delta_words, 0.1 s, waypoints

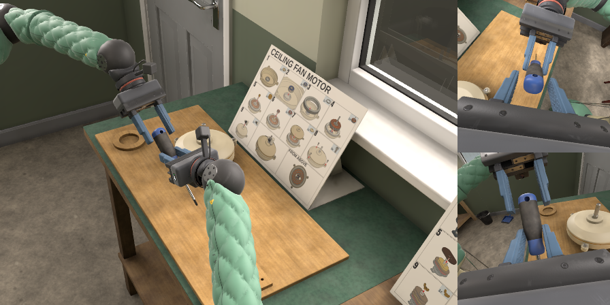R -137 739 988, -60 25 76, 78 0 62, 30. L -166 703 1024, 49 67 -55, -74 0 -67, 52. Base. Camera 936, 0 60 80, 100 0 0

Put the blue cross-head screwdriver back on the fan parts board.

R down 4 near 2 tipnear 1 tipright 1 close 30 L left 20 up 30 away 30 ccw 7 B500500499
